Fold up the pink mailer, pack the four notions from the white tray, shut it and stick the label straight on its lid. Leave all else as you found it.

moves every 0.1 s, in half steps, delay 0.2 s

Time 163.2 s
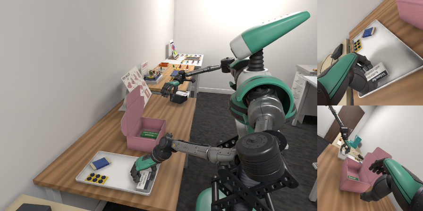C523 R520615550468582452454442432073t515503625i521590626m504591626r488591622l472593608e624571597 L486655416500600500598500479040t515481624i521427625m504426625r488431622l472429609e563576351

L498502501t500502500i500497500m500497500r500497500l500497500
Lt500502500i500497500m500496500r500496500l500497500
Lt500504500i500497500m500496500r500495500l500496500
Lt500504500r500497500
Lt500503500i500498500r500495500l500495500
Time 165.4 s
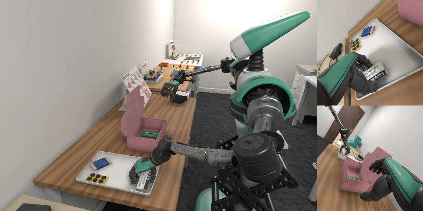C523 R520615550468582452454443432073t515503625i521590626m504591626r488591622l472593608e624571597 L486658416500600500598500479052t515487624i521420625m504420625r488419622l472418609e562577352

Lm501499500
hold
Lm501499501
L500498500t500498500i500501500m500501500r500502500l501502500
Lt500493500i500507500m500507500r500507500l501508500
Lt500488500i500512500m499512500r500512500l500512500
Lt500489500m500512500r500511500l500505500
Lt500497500i499500500m500498500r500502500
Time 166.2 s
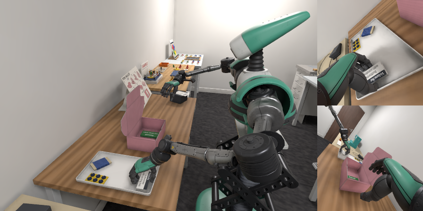C523 R520615550468582452454443432073t515503625i521590626m504591626r488591622l472593608e624571597 L486658416500600500598500479045t515483624i521424625m504423625r488423622l473423609e562577352

Lt500490498i500500499r500498500
Lt501485497i500502499m500497499
Lt500488497i500505499m500501499r500502499
Lt500488498i500510499m500505499l500503500
